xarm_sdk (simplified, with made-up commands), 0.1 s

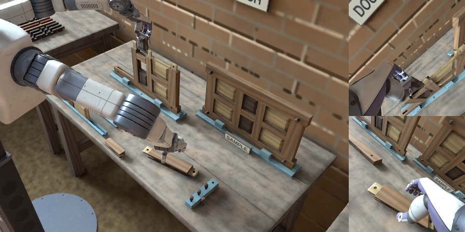R 345 -474 51, -1 18 -98, 100 7 0, 65, tips 15 7 124, 21 87 126, 4 87 125, -13 88 121, -27 88 109. L 659 -131 320, -4 1 -100, -94 34 4, 13, tips 15 -31 124, 20 -59 125, 4 -58 125, -13 -57 122, -27 -56 109. Base. Camera -447 -1008 1098, 63 40 -66, 55 -84 1
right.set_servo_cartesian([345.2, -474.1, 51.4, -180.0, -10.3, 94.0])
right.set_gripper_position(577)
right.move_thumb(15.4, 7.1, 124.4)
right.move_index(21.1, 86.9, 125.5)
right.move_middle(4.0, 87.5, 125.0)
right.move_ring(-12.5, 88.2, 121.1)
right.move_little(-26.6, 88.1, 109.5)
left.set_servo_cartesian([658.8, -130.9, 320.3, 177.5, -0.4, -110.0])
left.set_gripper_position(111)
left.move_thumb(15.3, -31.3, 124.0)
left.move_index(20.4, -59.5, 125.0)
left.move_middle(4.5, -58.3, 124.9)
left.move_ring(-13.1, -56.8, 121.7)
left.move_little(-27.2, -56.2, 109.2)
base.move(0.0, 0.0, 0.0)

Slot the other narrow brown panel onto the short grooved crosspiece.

right.set_gripper_position(578)
right.move_thumb(15.4, 6.8, 124.4)
right.move_middle(4.0, 87.7, 125.1)
right.move_ring(-12.5, 88.0, 121.1)
right.move_little(-27.1, 89.9, 108.8)
left.set_servo_cartesian([658.1, -131.4, 318.3, 177.8, 0.0, -110.0])
left.set_gripper_position(0)
left.move_thumb(14.0, -42.4, 120.4)
left.move_index(20.2, -54.2, 123.3)
left.move_middle(4.7, -54.4, 123.1)
left.move_ring(-12.8, -54.9, 120.9)
left.move_little(-27.3, -57.1, 109.2)
base.move(0.0, -0.1, 0.0)
